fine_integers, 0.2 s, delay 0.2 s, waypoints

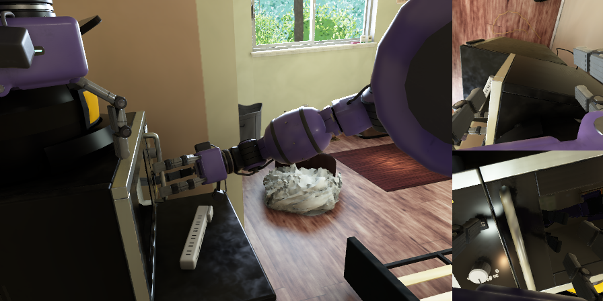R 817 59 129, 30 95 -7, -86 30 42, 128. L 549 265 310, 0 0 -100, 0 100 0, 128. Camera 173 296 451, 77 -53 -36, -59 -81 -7
81668,5922,12870,-7317,16596,12694,12800,54947,26474,30992,-2,31410,7,12800

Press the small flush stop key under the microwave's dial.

81752,6239,12966,-7300,16590,12687,12790,54949,26467,30986,-2,31413,0,12800
